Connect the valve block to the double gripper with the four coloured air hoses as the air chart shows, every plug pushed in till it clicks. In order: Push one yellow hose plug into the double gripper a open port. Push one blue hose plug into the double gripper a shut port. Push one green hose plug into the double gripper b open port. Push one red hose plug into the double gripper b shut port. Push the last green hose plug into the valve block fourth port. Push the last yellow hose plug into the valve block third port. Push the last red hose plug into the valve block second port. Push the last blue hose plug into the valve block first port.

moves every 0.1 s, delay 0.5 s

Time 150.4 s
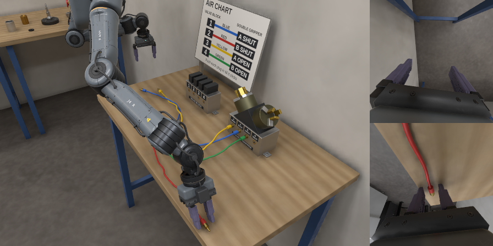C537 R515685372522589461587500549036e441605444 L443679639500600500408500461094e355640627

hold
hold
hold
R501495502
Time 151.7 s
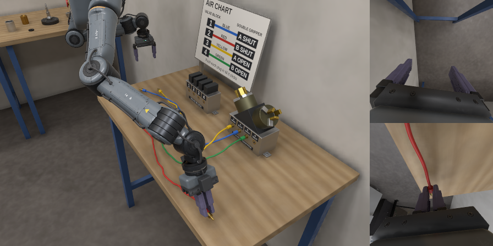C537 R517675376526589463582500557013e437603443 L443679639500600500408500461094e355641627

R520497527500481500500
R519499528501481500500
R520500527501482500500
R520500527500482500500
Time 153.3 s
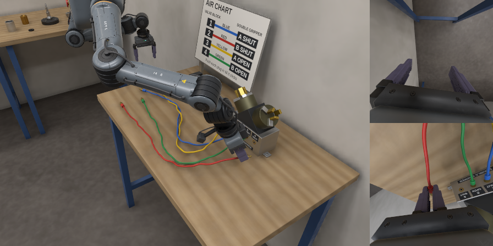C537 R549666423544590509480500598013e449593440 L443679639500600500408500461094e355640627

R505511520500494500500
R507505512500498500500
R506500505
hold
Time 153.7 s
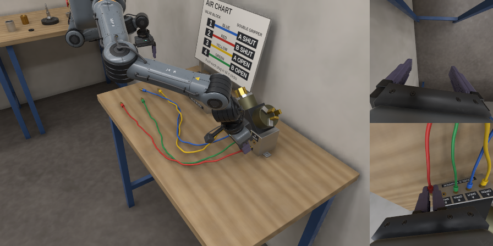C537 R553670436539590521454500589013e456590440 L443679639500600500408500461094e355640627

hold
hold
hold
hold
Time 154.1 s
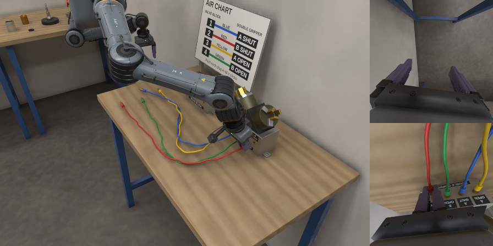C537 R555674444538590524447500585013e459591441 L443679639500600500408500461094e355640627

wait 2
R501500501
R502500501
R504500502500499500500
R505500503
R505500503
R505499503
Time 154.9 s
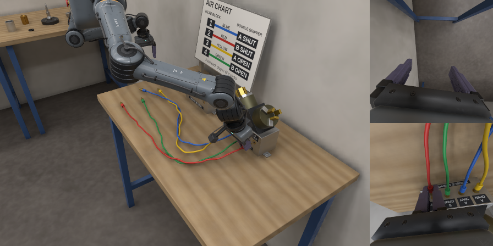C537 R555674444538590524447500585013e459591442 L443679639500600500408500461094e355640627

R504499503
R505499503
R506500503500500499500
R508499505
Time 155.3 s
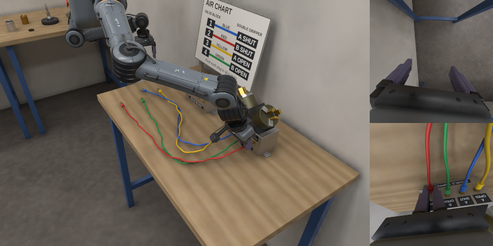C537 R557674445537590524446500584013e461591442 L443679639500600500408500461094e355640627

R510498506501500498500
R512498507
R513497508501500497500
R515497509
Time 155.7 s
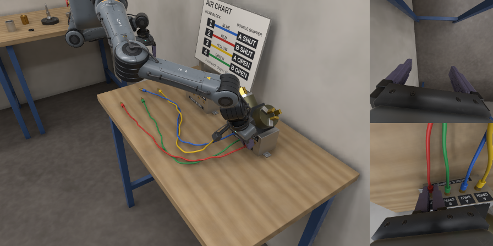C537 R558674446537590524446500584013e463591443 L443679639500600500408500461094e355640627

R515497509502500496500
R512497507
hold
R512497507
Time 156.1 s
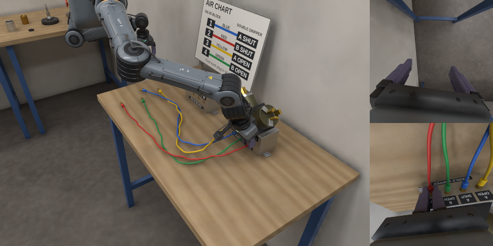C537 R559674447537590524446500584013e465591443 L442679638500600500408500461094e355640627

R508498504501500498500
R504498502
R500499500501499499500
R498499499
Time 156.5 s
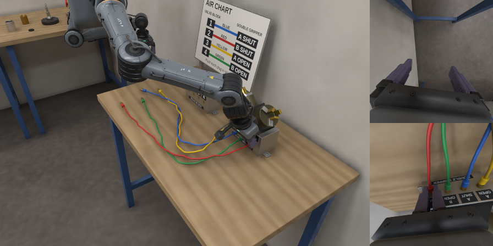C537 R560674447537590523447500585013e465591444 L442679638500600500408500461094e355640627

R498499499
R498499499500500500500
hold
hold
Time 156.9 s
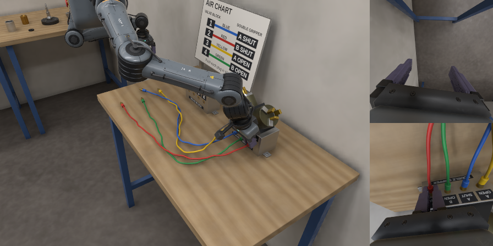C537 R560674447537590523447500585013e465591444 L443679639500600500408500461094e355640627

R497499498500500500517
R497499498
hold
hold
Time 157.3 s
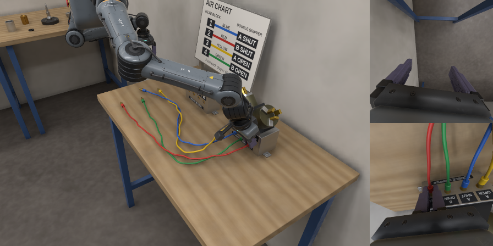C537 R560674447538590524446500584013e464591443 L443679639500600500408500461094e355640627

hold
hold
hold
hold
hold
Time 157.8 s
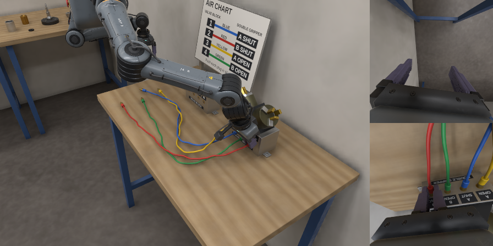C537 R560674447538589524447500585023e464591443 L443679639500600500408500461094e355640627

R497496498
R493492496
R487485492
R481478489
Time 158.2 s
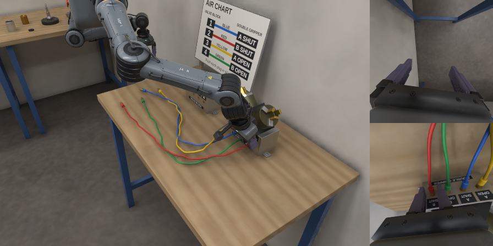C537 R560674447538590524447500585030e464591443 L443679639500600500408500461094e355640627

R474473485
R470472482500500500506
R471475481
R474481484
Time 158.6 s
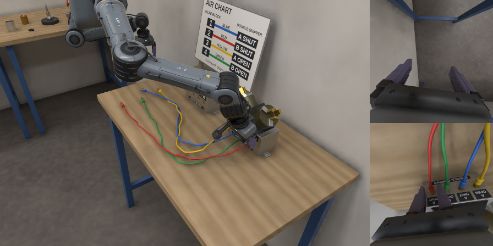C537 R557671445538590524447500585030e462590442 L443679639500600500408500461094e355640627

R482488489
R489494494
R495498497
hold
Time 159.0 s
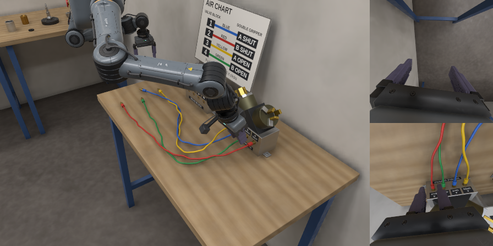C537 R546659438538589523447500585030e450589438 L443679639500600500408500461094e355640626

R500500500
hold
hold
R500497500 L500497500
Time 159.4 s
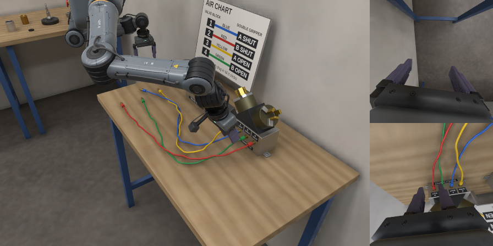C537 R539654433538589524447500585036e443590438 L443679639500600500408500461094e355640627

R500493500e501491500 L500492500e500492500
R501487500e501484500 L500487500e500485500
R501482500e501481500 L500483500e500481500
R499479500e500480500 L500479500e500481500
R499475500e500479500 L500475500e501480500
R500476500e501479500 L500475500e501480500
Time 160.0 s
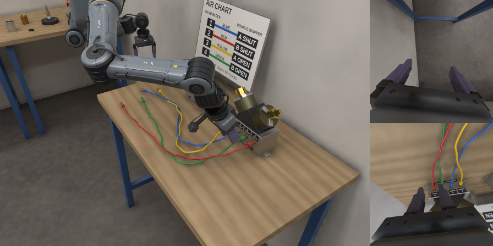C537 R539654433538589524447500585036e443590437 L443679639500600500408500461094e355640627

R501479500e501479500 L500479500e500480500
R500480500e501479500 L500481500e500480500
R500480500e501480500 L500480500e500480500
R500479500e501480500 L500479500e500480500
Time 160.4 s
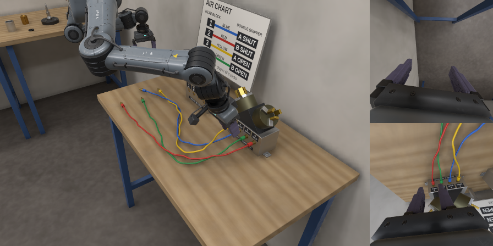C537 R539646433538590524447500585036e443582437 L443671639500600500408500461094e355633627

R500480500e500480500 L500481500e500480500
R500480500e500480500 L500481500e500480500
R500482501e501480500 L500481500e500480500
R500481501e501480500 L500480500e500480500
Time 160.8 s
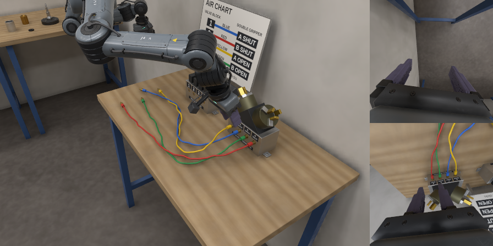C537 R539636433538590524447500585036e443573437 L443661639500600500408500461094e355624627

R500480500e501480500 L500480500e500480500
R500479499e501480500 L500480500e500480500
R500480500e500480500 L500481500e500480500
R500480500e500480500 L500480500e500480500
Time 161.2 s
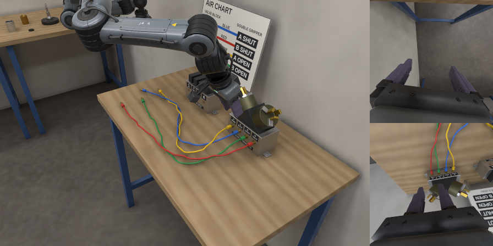C537 R539627433538590524447500585036e443564437 L443652639500600500408500461094e355615627

R500480500e501480500 L500480500e500480500
R500481500e501480500 L500481500e500480500
R500481500e500480500 L500481500e500480500
R500482500e500480500 L500481500e500480500
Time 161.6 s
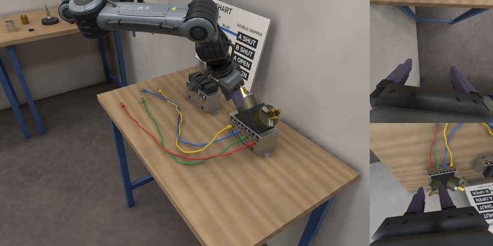C537 R539618433538590524447500585036e443555437 L443643639500600500408500461094e355606627

R500484500e500481500 L500484500e499480500
R500489500e500485500 L500489500e499483500
R500495500 L500495500e499491500
hold
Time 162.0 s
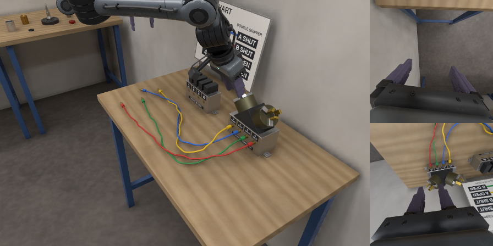C537 R539609433538590524447500585036e443546437 L443634639500600500408500461094e355597627

hold
hold
hold
L500499500 B498500500
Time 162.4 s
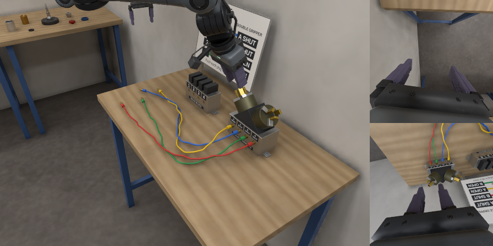C537 R539602433538589524447500584036e443538437 L443627639500600500408500461094e355588627

B490498503
B479496507
B473495509
B479496507
hold
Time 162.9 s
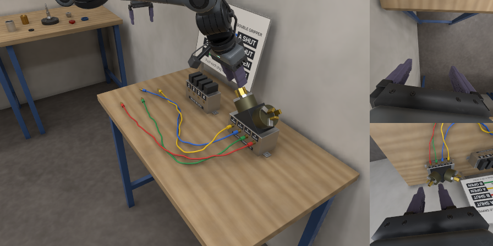C537 R539602433538589524447500585036e443537437 L443627639500600500408500461094e355588627

hold
hold
R499500500
hold
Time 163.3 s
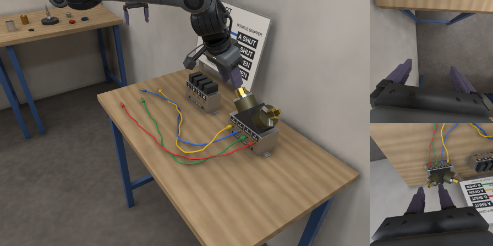C537 R534602431537590524445500584036e439537434 L435627635500600500409500459094e347588622

hold
hold
R500501501
R499505503499499500500
